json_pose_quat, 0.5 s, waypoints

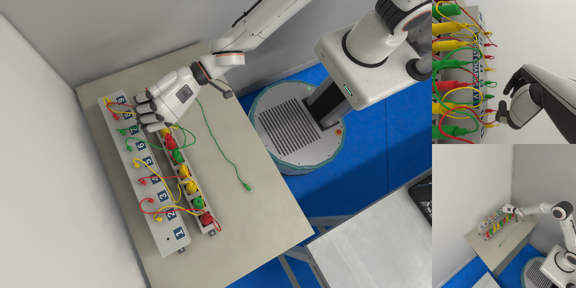R 859 -69 232, 67 -42 -62, 68 69 26, 8, tips 24 45 155, 25 88 157, 9 62 105, -14 57 94, -31 56 84. Base. Camera 849 273 891, -20 -25 -95, -89 45 7
{"arm": {"position": [0.859, -0.069, 0.232], "rotation": [0.435, 0.391, 0.810, -0.049], "gripper": 0.008, "thumb": [0.024, 0.045, 0.155], "index": [0.025, 0.088, 0.157], "middle": [0.009, 0.062, 0.105], "ring": [-0.014, 0.057, 0.094], "little": [-0.031, 0.056, 0.084]}, "base": [0.000, 0.000, 0.000]}

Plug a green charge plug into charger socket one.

{"arm": {"position": [0.762, 0.012, 0.222], "rotation": [0.287, 0.444, 0.847, 0.053], "middle": [0.009, 0.062, 0.106], "ring": [-0.014, 0.057, 0.093], "little": [-0.030, 0.056, 0.084]}}
